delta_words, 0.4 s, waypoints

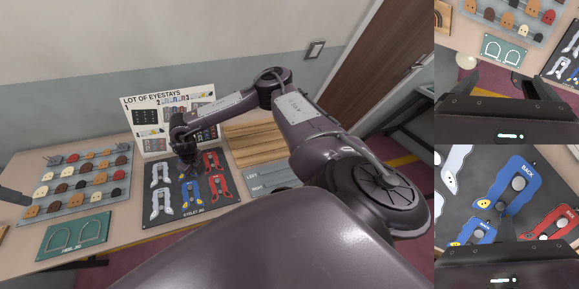R -108 608 303, 0 100 0, 52 0 85, 0. L -511 359 70, 0 100 0, 85 0 52, 110. Base. Head -31 53. Camera 633, 0 80 60, 100 0 0

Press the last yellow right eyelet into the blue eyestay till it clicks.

R down 11 tipaway 0 L right 0 tipaway 0 B500500500
